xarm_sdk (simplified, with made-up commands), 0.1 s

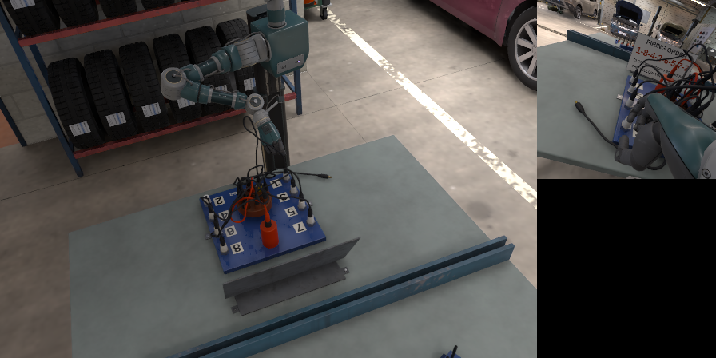R 430 -222 88, 25 27 -93, 94 -31 16, 14, tips 17 27 106, 17 67 108, 6 43 74, -10 40 66, -21 39 60. Base. Camera 1709 -874 1283, -67 30 -68, 48 87 -9
arm.set_servo_cartesian([430.5, -221.6, 87.7, 170.3, -19.3, 75.0])
arm.set_gripper_position(122)
arm.move_thumb(17.4, 26.6, 106.0)
arm.move_index(17.3, 67.3, 107.7)
arm.move_middle(6.1, 43.4, 74.4)
arm.move_ring(-9.7, 40.1, 66.1)
arm.move_little(-21.1, 39.1, 59.9)
base.move(0.0, 0.0, 0.0)

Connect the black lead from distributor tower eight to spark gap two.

arm.set_servo_cartesian([468.9, -175.6, 77.3, 174.6, -22.8, 66.5])
arm.set_gripper_position(127)
arm.move_thumb(17.4, 26.5, 106.0)
arm.move_index(17.2, 66.7, 107.6)
arm.move_middle(6.1, 43.3, 74.4)
arm.move_ring(-9.8, 40.2, 66.0)
arm.move_little(-21.5, 39.1, 59.7)
base.move(0.2, 0.1, 0.0)
